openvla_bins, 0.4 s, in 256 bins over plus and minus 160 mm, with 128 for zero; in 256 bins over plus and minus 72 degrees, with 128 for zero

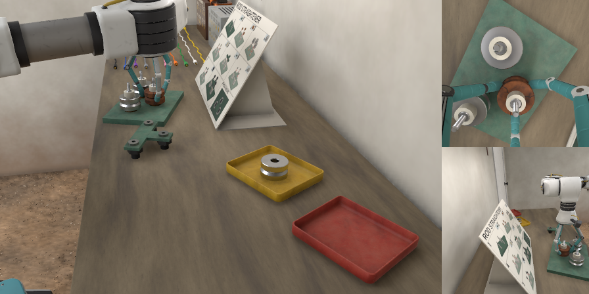R -191 -152 1204, 0 89 46, 99 7 -13, 51, tips 0 -31 198, 28 15 199, -29 16 199. Base. Camera 465, 0 -89 -46

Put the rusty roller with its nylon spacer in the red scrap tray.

128 93 109 128 128 128 52 128 127 129 129 128 129 128 128 128 128 128 128
